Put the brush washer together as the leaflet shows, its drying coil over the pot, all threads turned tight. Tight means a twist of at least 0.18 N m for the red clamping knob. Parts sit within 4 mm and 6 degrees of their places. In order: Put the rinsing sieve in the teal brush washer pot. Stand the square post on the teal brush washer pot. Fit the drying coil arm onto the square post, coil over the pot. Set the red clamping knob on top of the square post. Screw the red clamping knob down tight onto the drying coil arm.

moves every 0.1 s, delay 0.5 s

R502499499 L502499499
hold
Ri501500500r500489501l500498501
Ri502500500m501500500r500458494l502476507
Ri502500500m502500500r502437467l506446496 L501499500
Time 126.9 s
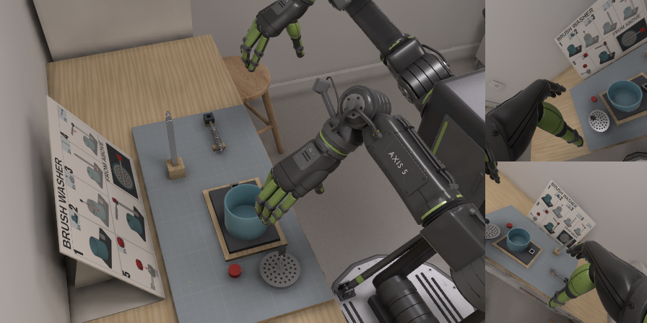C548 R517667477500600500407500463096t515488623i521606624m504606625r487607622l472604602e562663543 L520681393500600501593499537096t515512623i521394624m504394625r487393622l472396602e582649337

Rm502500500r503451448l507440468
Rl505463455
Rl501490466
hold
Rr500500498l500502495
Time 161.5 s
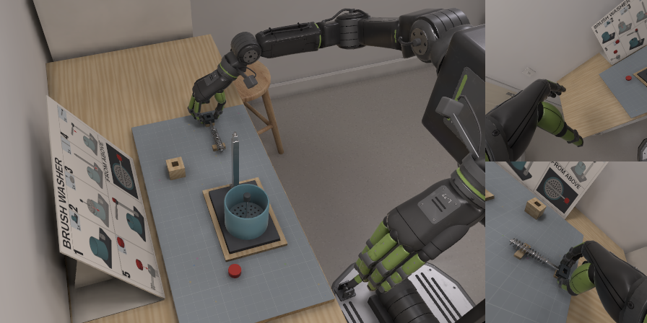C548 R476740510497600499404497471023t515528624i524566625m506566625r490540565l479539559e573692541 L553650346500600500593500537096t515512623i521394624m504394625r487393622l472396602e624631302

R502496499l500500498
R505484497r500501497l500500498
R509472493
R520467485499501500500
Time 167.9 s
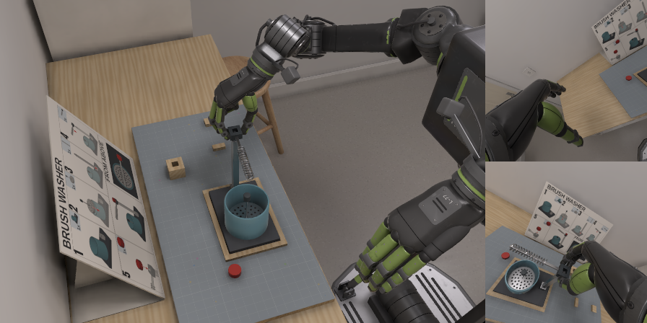C548 R495688444501599485403497476021t515529623i524565625m507565625r490543556l478542551e540683518 L553650345500600501593500537096t515512623i521394624m504394625r487393622l472396602e624631302

R501490500
R501489500t503517495m499492497
R501492500
hold
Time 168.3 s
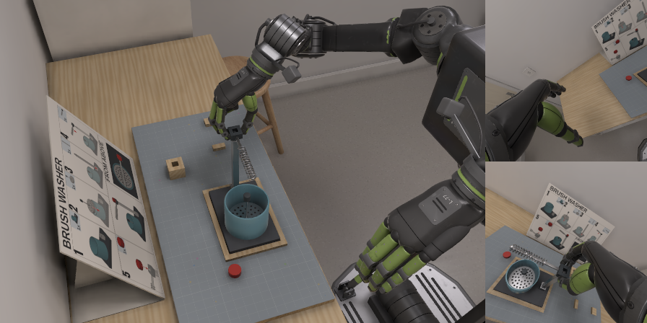C548 R495688444501599485403497476021t515529623i524565625m507566625r490543556l478542551e540682518 L553650345500600501593500537096t515512623i521394624m504394625r487393622l472396602e624631302

hold
hold
hold
hold
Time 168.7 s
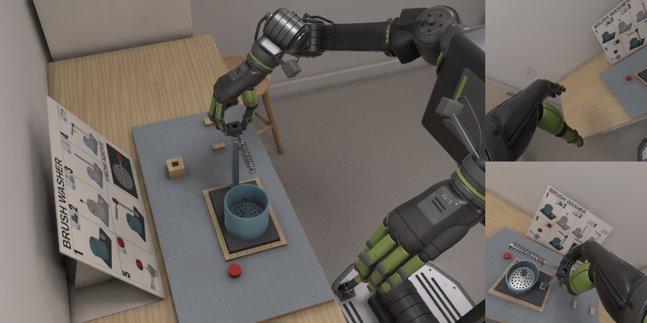C548 R494684444501599485403497476021t515530624i524565625m506566625r490543556l478542551e539681517 L553650345500600501593500537096t515512623i521394624m504394625r487393622l472396602e624631302

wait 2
R501501501502498500500
R501502501503497500500
R501503501
R501504501501499500500
R501505501
R501505500
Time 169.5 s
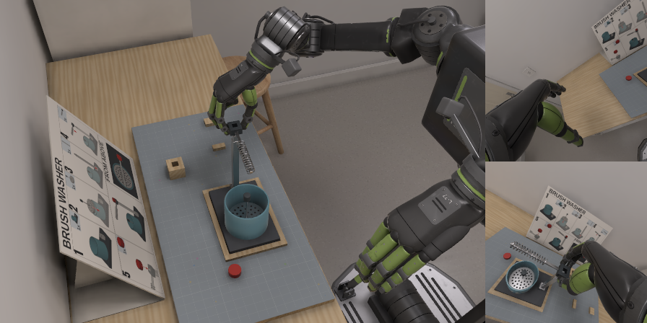C548 R494685444501599486403498474021t516530624i524565625m506566625r490543556l478542551e539681517 L553650345500600501593500537096t515512623i521394624m504394625r487393622l472396602e624631302

R501505500
R501504500
hold
hold
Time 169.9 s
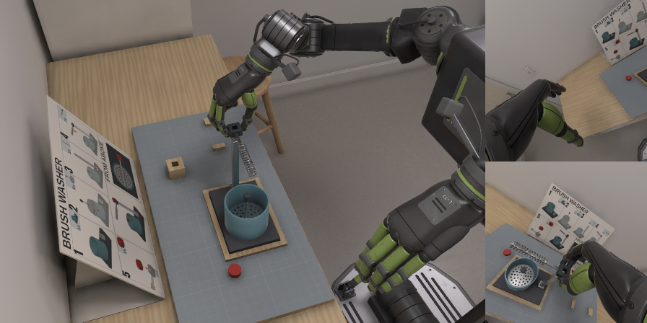C548 R494687444502599489404498472021t516530624i524565625m506566625r490543556l478542551e539681517 L553650345500600501593500537096t515512623i521394624m504394625r487393622l472396602e624631302

hold
R502502501
R501505501t501513496i499493498m500494498
R501505500t500504499i500498499m500498499
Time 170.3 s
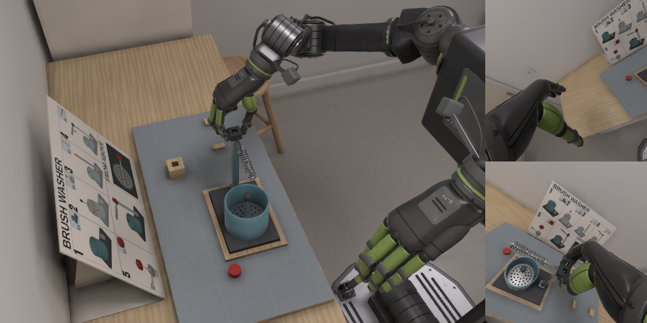C548 R494689444502599489404498472021t516530624i524565625m506566625r490543556l478542551e540682517 L553650345500600501593500537096t515512623i521394624m504394625r487393622l472396602e624631302

R501504500t500499500i500501500m500501500
R501502500t500497500i500503500m500503500
Rt500496500i500504500m500504500
hold
Ri500503500m500502500r500498502l500499502
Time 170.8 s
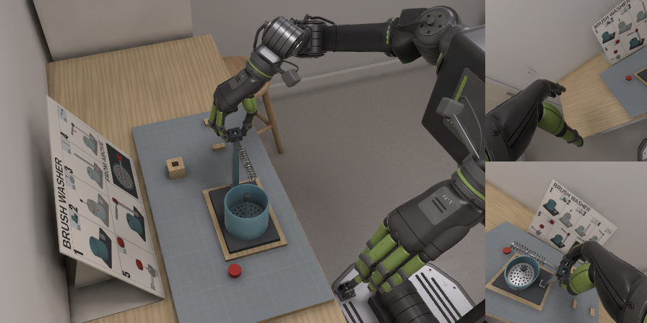C548 R494691444502599489404498472021t516529624i524566625m506566625r490543556l478542551e541683518 L553650345500600501593500537096t515512623i521394624m504394625r487393622l472396602e624631302

R501496500t500495500i500504500m500504500r500498504
R501484500r500498507l501498505
R500471498l501499503
R492468490501502501500
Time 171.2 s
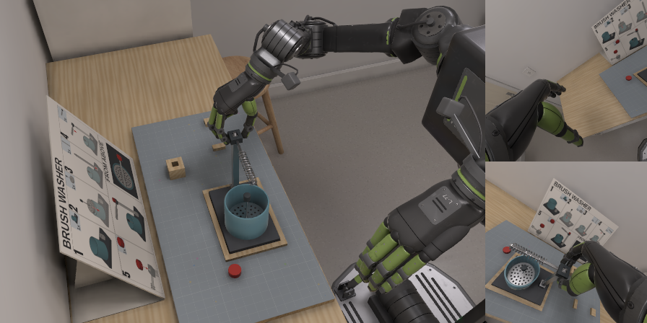C548 R494692444502599489404498472029t515525624i524569625m506569625r490543556l478542551e541683518 L553650345500600501593500537096t515512623i521394624m504394625r487393622l472396602e624631302

R483474480501505501500r500500502l501499503
R476495473502508500500r500500502
R473516469502509500500t500499501r500500502
R474527467502509501500l500500502
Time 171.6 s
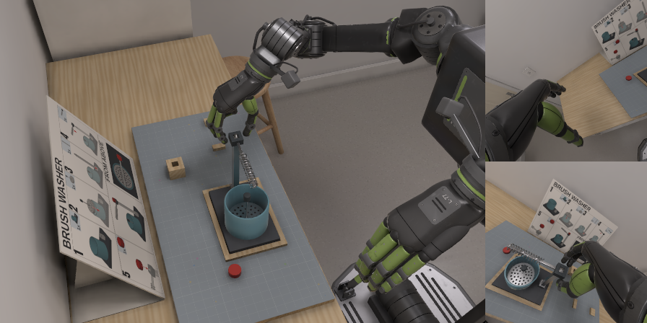C548 R494687444502599488404498473037t515521624i524573625m506573625r490541562l478540555e538681516 L553650346500600501593500537096t515512623i521394624m504394625r487393622l472396602e624631302

R477529467502510501500r500500501
R485531465502510501500
R494533462502511502500
R506533463502511502500e501510464
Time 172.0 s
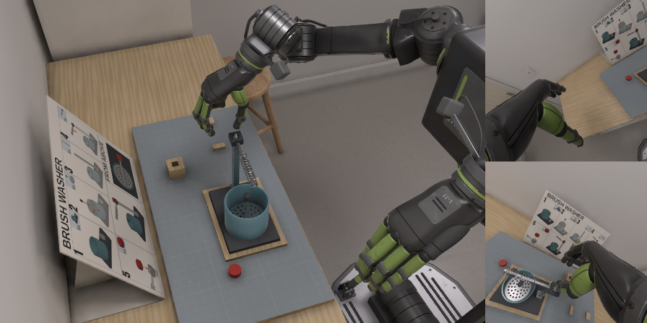C548 R486682435501600491402499481039t515520624i524574625m506574625r490540565l479539558e530679501 L553650345500600500593500537096t515512623i521394624m504394625r487393622l472396602e624631302

R516533464502511501500
R523531467502510501500
R528530468502509501500
R529530471503510501500
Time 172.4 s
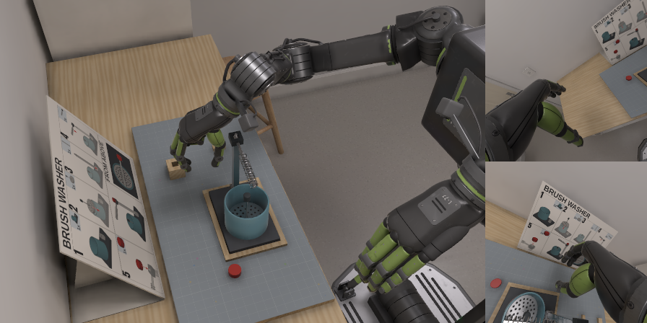C548 R476695420500600494400499495039t515519625i524574625m506574625r490540566l479539560e529682485 L553650345500600500593500537096t515512623i521394624m504394625r487393622l472396602e624631302

R527533474503510500500
R522539480501506500500
R515542488e512516492
R508539495
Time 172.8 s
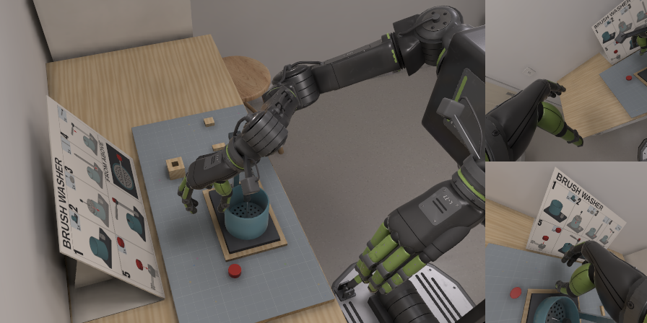C548 R483709404497600498401498511039t515519625i524574625m506574625r490541566l479539560e531688470 L553650345500600501593500537096t515512623i521394624m504394625r487393622l472396602e624631302

R502530500
R501516501
R501504501
hold
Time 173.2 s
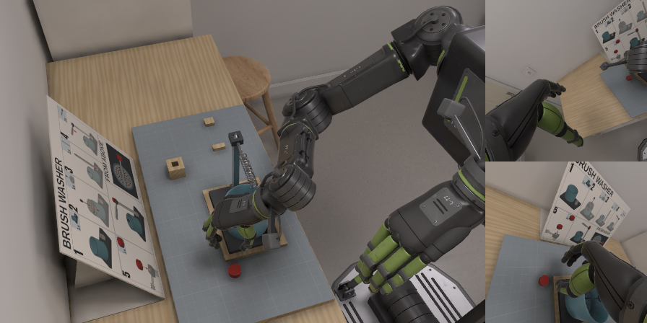C548 R494725393497600501403497522039t515519625i524574625m506574625r490541566l479539560e537696461 L553651345500600501593500537096t515512623i521394624m504394625r487393622l472396602e624631302

hold
hold
hold
R500498502
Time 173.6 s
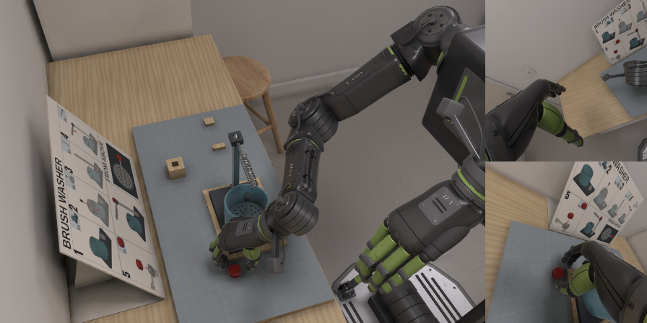C548 R495736393497600501403497522039t515519625i524574625m506574625r490541566l479539560e539699461 L553650345500600501593500537096t515512623i521394624m504394625r487393622l472396602e624631302

R500498502
hold
R500499502
hold
hold
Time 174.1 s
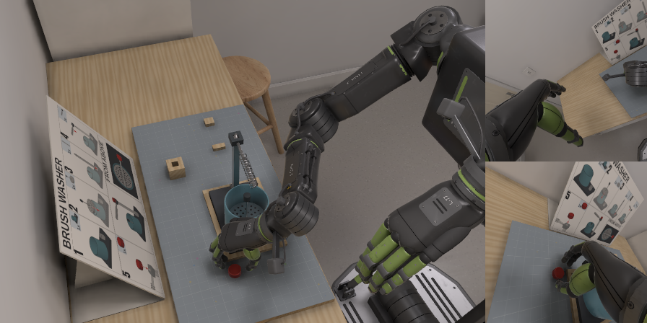C548 R495736393497600501403497522039t515519625i524574625m506574625r490541566l479539560e539699461 L553650345500600501593500537096t515512623i521394624m504394625r487393622l472396602e624631302

R500506501t500504499i500499500
R500513500t500509499i499496500m500497500r500500498l500500498
R500515500t500504500i500496500m500496500r500499500l501500500
R500513501t500499500i500499500m500500501l500500501
R500507502t500506499i500496499m500497499r500500499l500501500
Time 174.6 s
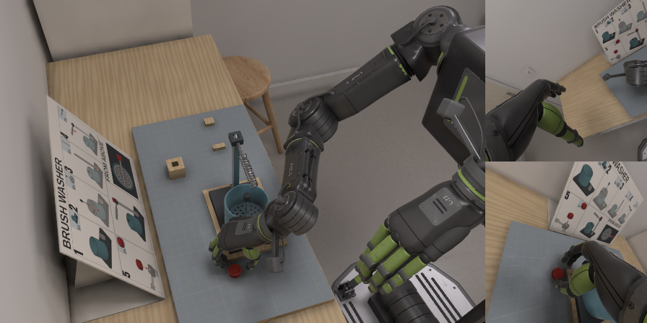C548 R494736393497600501403497522039t515519625i524574625m506574625r490541566l479539560e539699461 L553650345500600501593500537096t515512623i521394624m504394625r487393622l472396602e624631302

Rt500499500i499500500m501500500r500501500l500501500
R501499501t500506499i500497500m500496499r500501499l500500499
Rt500501501i500497501m500497501r500500501l500499501
Rt500502501m500496501
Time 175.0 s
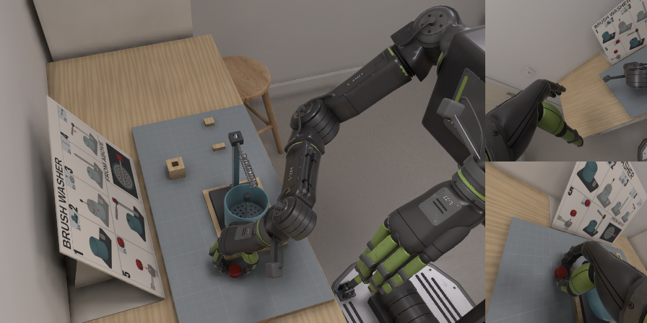C548 R494742393497600501403497522030t515525624i524570625m506571625r490540566l479539559e541701461 L553650345500600501593500537096t515512623i521394624m504394625r487393622l472396602e624631302

Rt500497501i500495500m500496501
Rt500501500i500498500m500499500
Rt501509498i500496499m500497499r500500499l500501499
Rt502518495i499494498m499495497r500500497l501500497
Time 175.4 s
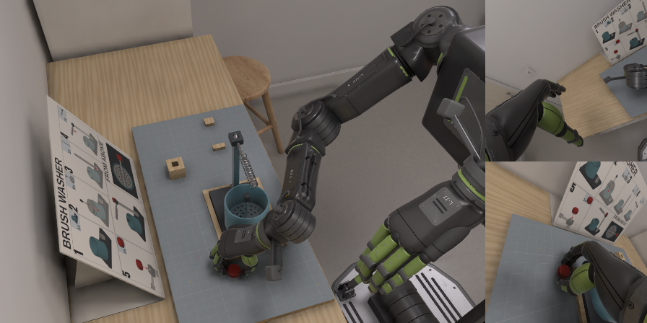C548 R494743393497600501403497522026t515528624i523568625m507569625r490541565l479539559e541701461 L553650345500600501593500537096t515512623i521394624m504394625r487393622l472396602e624631302

Rt502521493i499491497m499492496l501500497
Rr500500497l501501497
Ri498489497m500490497r500500497l501500497
Rr500500497l500500498
